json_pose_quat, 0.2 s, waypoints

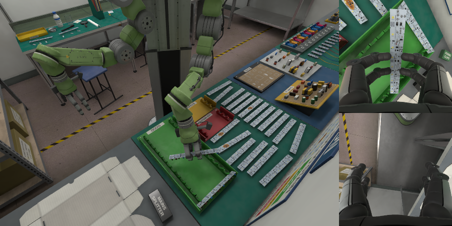R 278 -476 152, 0 0 -100, 67 74 0, 126, tips 18 -74 147, 18 74 147, -18 74 147, -18 -74 147. L 566 65 91, 35 25 -90, 93 -17 31, 18, tips 18 18 129, 18 -16 130, -18 -16 130, -18 17 129. Base. Camera 914 -38 736, -67 1 -74, 7 100 -4
{"right": {"position": [0.278, -0.476, 0.152], "rotation": [0.000, -0.360, -0.933, 0.000], "gripper": 0.126, "thumb": [0.018, -0.074, 0.147], "index": [0.018, 0.074, 0.147], "middle": [-0.018, 0.074, 0.147], "ring": [-0.018, -0.074, 0.147]}, "left": {"position": [0.566, 0.065, 0.091], "rotation": [0.022, 0.734, 0.643, 0.217], "gripper": 0.018, "thumb": [0.018, 0.018, 0.129], "index": [0.018, -0.016, 0.130], "middle": [-0.018, -0.016, 0.130], "ring": [-0.018, 0.017, 0.129]}, "base": [0.000, 0.000, 0.000]}

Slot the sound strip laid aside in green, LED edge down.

{"right": {"position": [0.277, -0.476, 0.152]}, "left": {"position": [0.610, 0.095, 0.089], "rotation": [0.082, 0.608, 0.734, 0.293], "gripper": 0.014, "thumb": [0.018, 0.016, 0.129], "index": [0.018, -0.014, 0.129], "middle": [-0.018, -0.014, 0.129], "ring": [-0.018, 0.014, 0.128]}}
